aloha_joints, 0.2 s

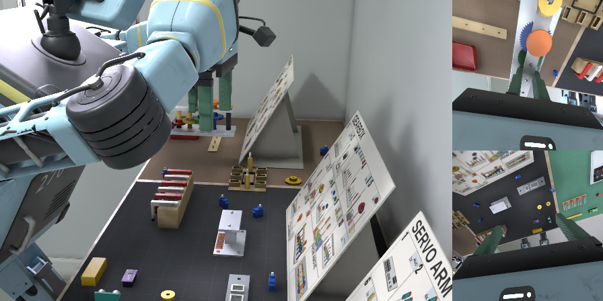R joints 135 15 -67 95 -71 115 -94, 430 -41 348, 0 0 -100, 0 -100 0, 110. L joints 116 127 -77 124 98 -97 5, 196 579 171, 0 0 -100, 13 -99 0, 21. Torso joints 368. Base. Camera 650 -871 600, -22 91 -35, 97 24 0
[2.021, 2.221, -1.337, 2.161, 1.708, -1.699, 0.088, 0.19, 2.356, 0.269, -1.162, 1.652, -1.247, 2.010, -1.632, 1.00, 0.368, 0.000, 0.000, 0.000]

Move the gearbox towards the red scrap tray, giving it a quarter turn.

[2.012, 2.245, -1.396, 2.138, 1.673, -1.647, 0.040, 0.09, 2.355, 0.273, -1.161, 1.656, -1.247, 2.010, -1.632, 1.00, 0.369, 0.000, 0.000, 0.000]
